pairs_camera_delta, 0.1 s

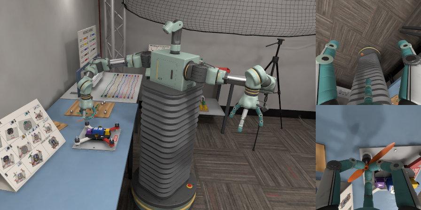R -462 94 1508, -6 91 41, 84 27 -48, 8, tips 0 -18 133, 8 5 133, -8 5 132. L 418 86 1115, -7 91 41, -52 32 -79, 142, tips 0 82 147, 71 -41 147, -71 -41 147. Base. Camera 810, 6 -91 -41

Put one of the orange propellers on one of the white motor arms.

R: position x=-1 y=+3 z=+0 rotation rx=+0.2 ry=-1.7 rz=-0.8 grip=-8 thumb thumb_x=+0 thumb_y=+4 thumb_z=-2 index index_x=-2 index_y=-4 index_z=-2 middle middle_x=+4 middle_y=-3 middle_z=-3 | L: position x=+0 y=+0 z=+0 | base forward=+0 left=+0 turn_left=+0.0
